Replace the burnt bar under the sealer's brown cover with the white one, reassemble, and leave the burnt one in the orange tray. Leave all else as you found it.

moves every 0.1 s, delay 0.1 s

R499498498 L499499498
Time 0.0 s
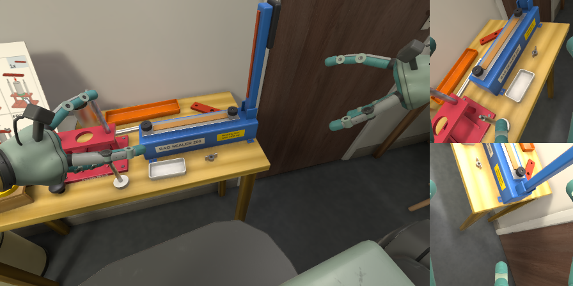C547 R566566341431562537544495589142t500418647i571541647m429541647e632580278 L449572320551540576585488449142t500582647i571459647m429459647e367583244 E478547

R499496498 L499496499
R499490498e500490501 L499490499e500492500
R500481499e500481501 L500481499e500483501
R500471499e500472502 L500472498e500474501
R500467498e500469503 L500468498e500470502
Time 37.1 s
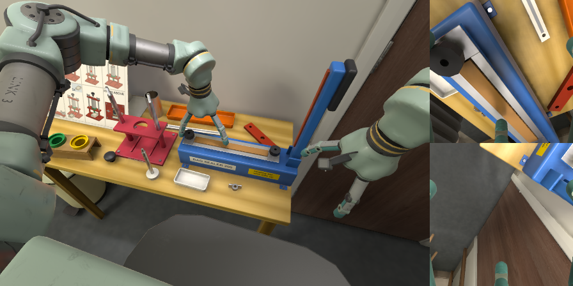C550 R568601311501598517525483595142t500418647i571541647m429541647e629544268 L494626369509600503525495597142t500582647i577462645m429459647e430540339 E517550

Li495497501
Li494499502
L500499498
L504499493i495501502
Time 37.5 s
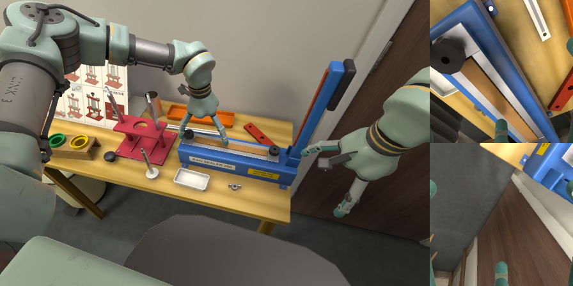C550 R568602311501598517525483595142t500418647i571541647m429541647e629544268 L494626369508600503525495597142t500582647i575458645m429459647e429540339 E517550

L510498488
L516498488i494501502
L520498492i494501503
L521498500i493503503
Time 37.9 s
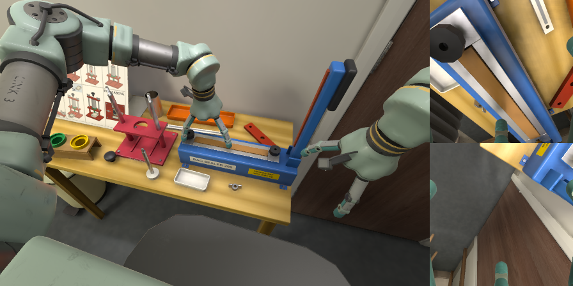C550 R568601311501598517525483595142t500418647i571541647m429541647e629544268 L498626366508600502525496597142t500582647i573456645m429459647e432540340 E517550

L519498508
L514498515i495506503
L507499519i496506503
L498499520i499505502
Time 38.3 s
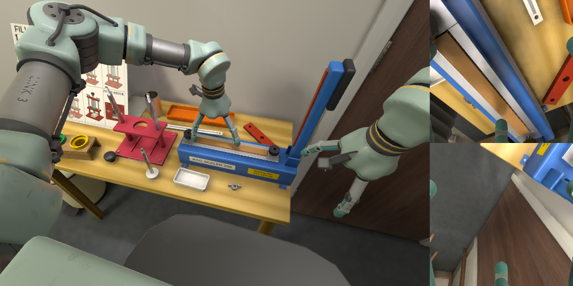C550 R568602311501598517525483595142t500418647i571541647m429541647e629544268 L503625370508600502524496597142t500582647i565457648m429459647e438541341 E517550

L490499518i502504500
L483499512i505502499
L479499505i506500498
L478500497i509498497
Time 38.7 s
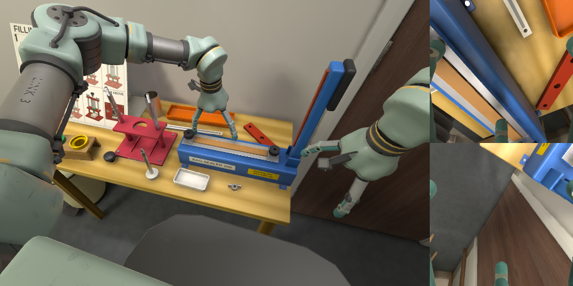C550 R568602311501599517525483595142t500418647i571541647m429541647e629544267 L500625375508600503525495597142t500582647i564464650m429459647e437542340 E517550

L480500490i509495496
L486500483i508493496
L492499479i506493496
L501498478i503494498
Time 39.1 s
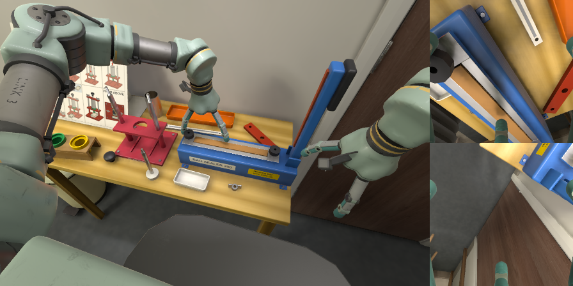C550 R568602311501598517525483595142t500418647i571541647m429541647e629544267 L494626371508600503525495597142t500582647i575460645m429459647e430541339 E517550

L508498481i500496499
L515498486i497499501
L519498492i495501502
L520498500
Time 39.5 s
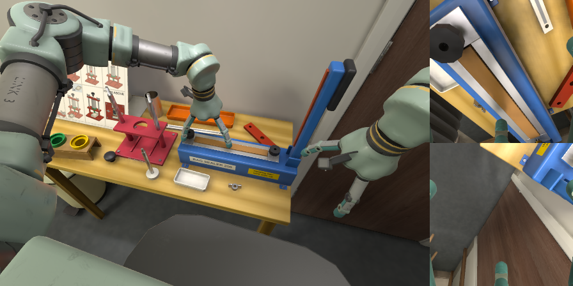C550 R568602311501598517525483595142t500418647i571541647m429541647e629544268 L498626366508600503525495597142t500582647i574456645m429459647e432541340 E517550

L518498507i496504502
L512499515i496506503
L506499518
L497500520
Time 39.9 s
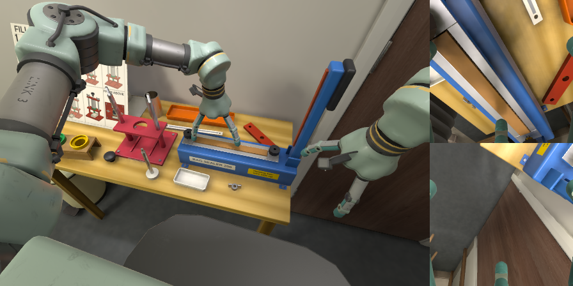C550 R568602311501598517525483595142t500418647i571541647m429541647e629544268 L503625370508600503524496597142t500582647i565459648m429459647e437542341 E517550

L489500518i505503499
L482499513i505501498
L478499507i506499498
L476499499i505497498e484497497
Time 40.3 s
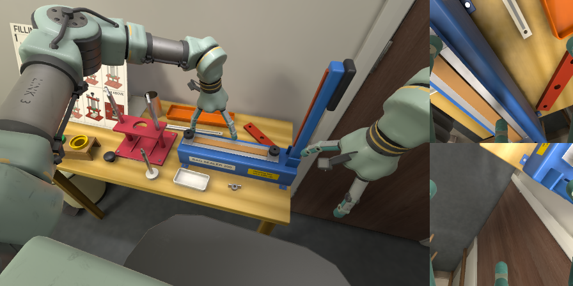C550 R568602311501598517525483595142t500418647i571541647m429541647e629544267 L499626375508600502525496597142t500582647i570463648m429459647e436542340 E517550

L476499493i504496498
L483499493i500497499
L491499495i499498500
hold
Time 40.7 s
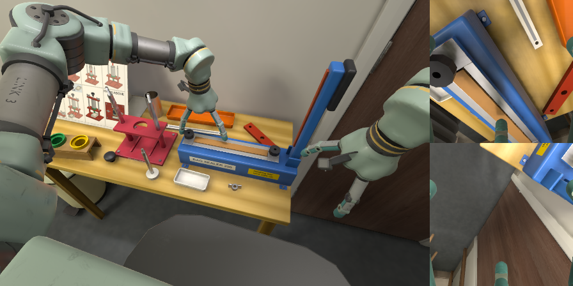C550 R568602311501598517525483595142t500418647i571541647m429541647e629544268 L493626374509600503525495597142t500582647i572459646m429459647e430541339 E517550

hold
Li499500500
hold
hold
hold
